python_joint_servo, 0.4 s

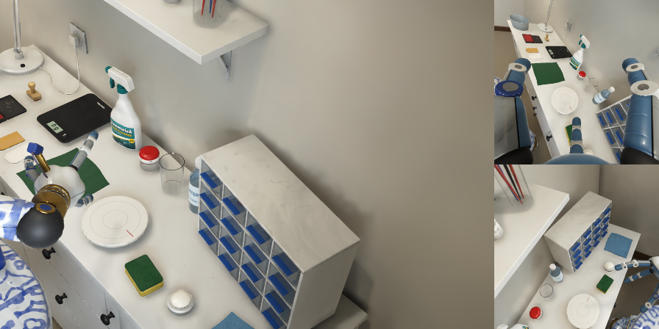R joints -58 -16 -17 123 63 88 -11, 97 318 397, -70 61 -36, 69 72 -12, 142, tips 0 -82 147, 71 41 147, -71 41 147. Torso joints 477. Camera 887 -58 1222, -47 55 -69, 71 70 8
arm.servo_j([-1.017, -0.272, -0.295, 2.138, 1.107, 1.544, -0.193])
arm.gripper.move(0.142)
arm.move_thumb(0.000, -0.082, 0.147)
arm.move_index(0.071, 0.041, 0.147)
arm.move_middle(-0.071, 0.041, 0.147)
torso.move(0.477)

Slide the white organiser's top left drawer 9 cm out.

arm.servo_j([-1.013, -0.277, -0.290, 2.116, 1.106, 1.555, -0.168])
torso.move(0.446)
